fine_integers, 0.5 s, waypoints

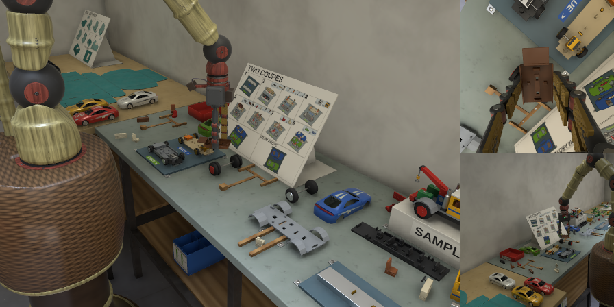R 495 -129 102, -1 -1 -100, 73 68 -1, 54. Base. Camera -157 -1096 647, 52 72 -46, 81 -58 1
49499,-12865,10217,-12544,-28761,176,5351,0,0,0

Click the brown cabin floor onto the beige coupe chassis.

50518,-419,9251,-20556,-23677,97,3472,10,3,2
